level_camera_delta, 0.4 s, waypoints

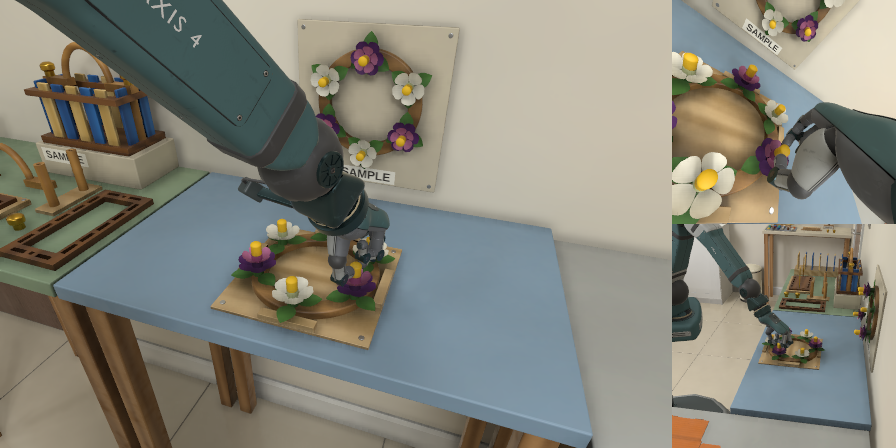R 34 351 441, 0 100 0, 65 0 76, 6, tips 18 32 105, 18 62 107, 6 44 64. Base. Camera 407, 1 52 85, 100 -2 0

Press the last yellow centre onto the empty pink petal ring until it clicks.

R501486500500500500499t500502501i500498500m500500505 B500500500
